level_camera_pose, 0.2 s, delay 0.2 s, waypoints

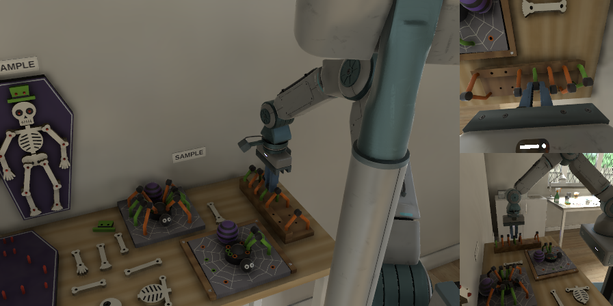R 129 772 1087, -1 100 0, -42 -1 91, 13. Base. Camera 846, 1 52 85, 100 -2 0
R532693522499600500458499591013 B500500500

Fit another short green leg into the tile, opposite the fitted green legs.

R532682522499600500458499591000
